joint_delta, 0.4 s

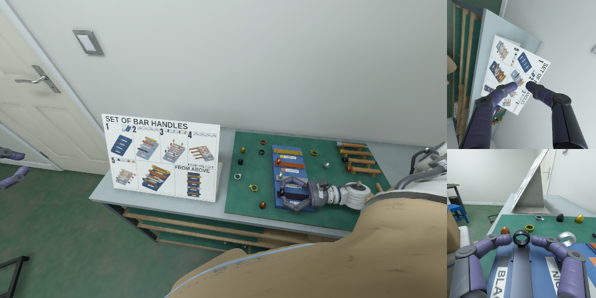R joints 19 71 -110 82 64 44 154, 241 -340 863, 56 80 -20, 82 -57 0, 29, tips 0 -23 130, 0 22 131. L joints 120 71 -108 119 -46 6 -47, 462 271 1130, 55 -51 -67, 77 0 64, 14, tips 0 16 146, 0 -15 147. Torso joints 546. Base. Head -26 49. Camera 87 -35 1412, 59 -29 -75, -44 -90 0

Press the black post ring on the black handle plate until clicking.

R545546485573444497462495t500505500i500496500 L500500500500500500500499t500500500i500500500 B500500500
